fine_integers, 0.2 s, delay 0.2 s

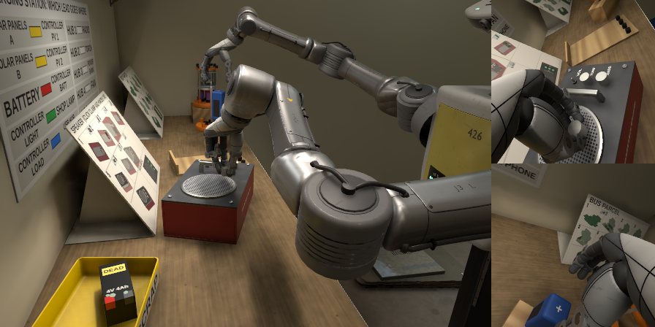R 636 -683 1094, 1 2 -100, 92 -38 0, 70, tips 12 8 134, 25 94 136, 7 94 135, -11 94 132. L 606 -122 958, 0 1 -100, -52 85 0, 12, tips 16 -37 133, 26 -66 135, 7 -65 134, -11 -44 66. Base. Camera 615 645 1271, -7 -93 -36, -100 6 2
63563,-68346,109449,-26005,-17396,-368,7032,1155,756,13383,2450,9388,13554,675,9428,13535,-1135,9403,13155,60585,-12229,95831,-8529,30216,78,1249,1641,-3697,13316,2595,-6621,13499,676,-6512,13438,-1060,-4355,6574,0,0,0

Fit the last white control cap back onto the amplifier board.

63553,-68414,109410,-26005,-17393,-374,7031,1167,745,13383,2457,9457,13548,679,9416,13535,-1119,9389,13150,63511,-19218,98335,-8518,30224,74,0,1838,-6078,12411,2348,-5257,13001,623,-5335,12928,-1062,-4488,6082,-2,2,1
